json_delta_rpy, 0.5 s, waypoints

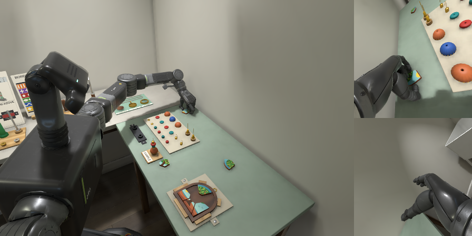R 476 -323 260, 55 83 9, 83 -56 0, 96, tips 15 -12 123, 21 106 124, 4 106 125, -13 107 122, -28 104 102. L 451 614 -1, 0 0 -100, -64 77 0, 29, tips 16 -16 107, 16 -78 108, 6 -43 74, -10 -40 66, -22 -40 59. Base. Camera 357 -440 678, 3 83 -56, 100 -5 -2

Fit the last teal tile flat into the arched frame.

{"right": {"position": {"x": 0.4, "y": -0.2, "z": -0.2}, "rotation": {"roll": 0.1, "pitch": 0.0, "yaw": 0.0}}, "left": {"position": {"x": -0.1, "y": 0.0, "z": -0.7}, "rotation": {"roll": 0.3, "pitch": -0.1, "yaw": -0.5}, "grip": 0.23, "thumb": {"thumb_x": 1.0, "thumb_y": -5.0, "thumb_z": 0.0}, "index": {"index_x": 1.1, "index_y": 5.9, "index_z": 0.0}, "middle": {"middle_x": 0.0, "middle_y": -0.8, "middle_z": -0.4}, "ring": {"ring_x": -0.1, "ring_y": 0.8, "ring_z": 0.0}, "little": {"little_x": 0.7, "little_y": 0.0, "little_z": -0.5}}, "base": {"forward": -0.2, "left": 0.2, "turn_left": 0.0}}
